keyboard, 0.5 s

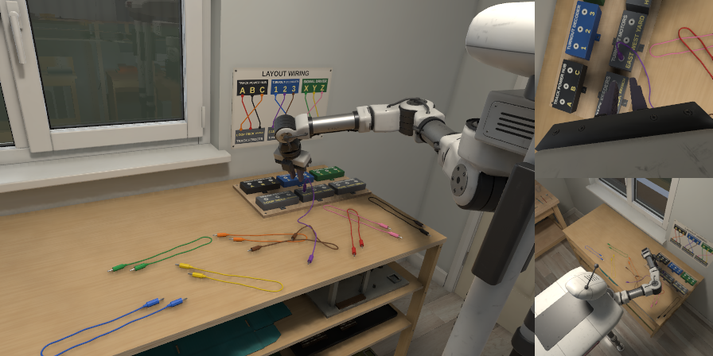R 136 490 1108, 28 86 43, 84 0 -55, 21. Base. Camera 616, 3 41 91, 100 -7 0

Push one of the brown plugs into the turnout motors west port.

> a34 r17 s41 k16 e5 j12
